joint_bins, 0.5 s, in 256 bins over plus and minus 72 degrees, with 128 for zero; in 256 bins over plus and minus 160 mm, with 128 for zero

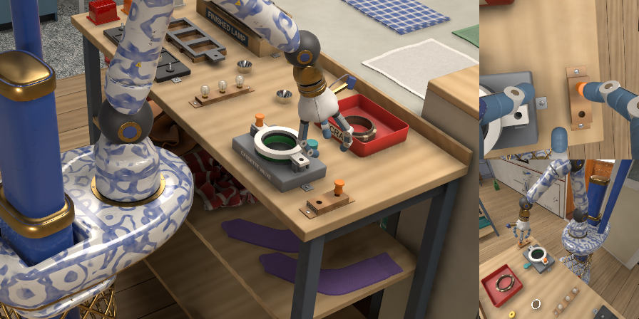R joints 26 8 -7 122 4 31 97, 429 -234 130, 28 -17 -94, -67 -74 -7, 55, tips 0 -36 146, 31 17 147, -30 18 146. Torso joints 519. Base. Camera -722 -1158 1099, 57 59 -57, 74 -67 5

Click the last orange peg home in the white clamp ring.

139 158 130 95 128 160 135 100 128 128 128 128 128 128 128 128 128 128 128 128 128
